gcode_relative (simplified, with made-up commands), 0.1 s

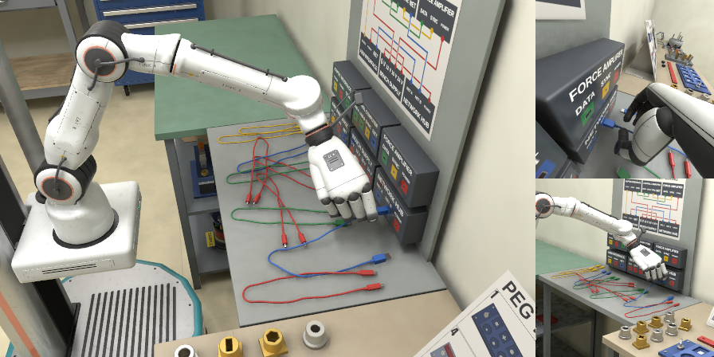R 750 -226 68, 39 2 -92, 3 -100 0, 6, tips 24 47 155, 25 87 157, 9 62 105, -14 57 94, -30 55 85. Base. Camera 428 -953 775, 11 78 -62, 99 -16 -3

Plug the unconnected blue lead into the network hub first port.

G91 G1 X-0.2 Y0.1 Z0.4 A0.0 B0.0 C0.0 S5.9
